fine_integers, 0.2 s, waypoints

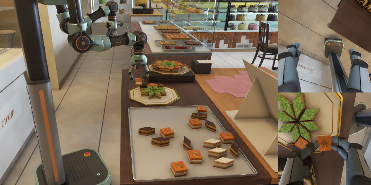R 396 -216 74, 0 1 -100, -90 44 0, 29, tips 0 -23 144, 12 23 146, -12 23 146. L 436 219 202, 0 0 -100, 0 -100 0, 126, tips 0 75 145, 12 -74 147, -12 -74 147. Base. Camera -223 -1297 546, 46 79 -41, 87 -50 1
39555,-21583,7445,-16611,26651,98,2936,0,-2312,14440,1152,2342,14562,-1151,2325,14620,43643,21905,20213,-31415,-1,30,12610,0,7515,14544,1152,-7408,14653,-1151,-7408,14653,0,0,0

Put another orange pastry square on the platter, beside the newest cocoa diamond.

39553,-21643,5051,-16497,26726,-33,1442,0,-1605,14246,1152,1762,14405,-1151,1654,14442,43657,21920,20203,-31417,-1,17,12610,0,7516,14544,1152,-7410,14652,-1151,-7410,14652,14,-14,-4
